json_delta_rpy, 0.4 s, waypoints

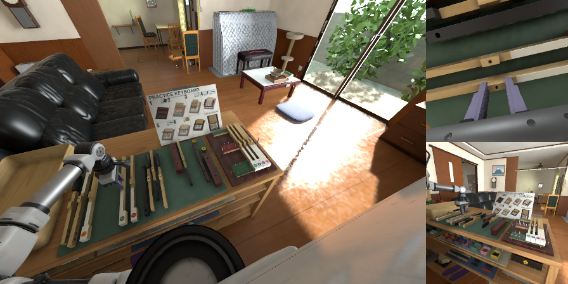R 697 250 55, 0 0 -100, -100 -1 0, 28. Base. Camera 245 -29 657, 65 -25 -72, -37 -93 0

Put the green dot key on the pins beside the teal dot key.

{"arm": {"position": {"x": 0.7, "y": -50.1, "z": 74.5}, "grip": 0.00}, "base": {"forward": -0.1, "left": 0.0, "turn_left": 0.0}}
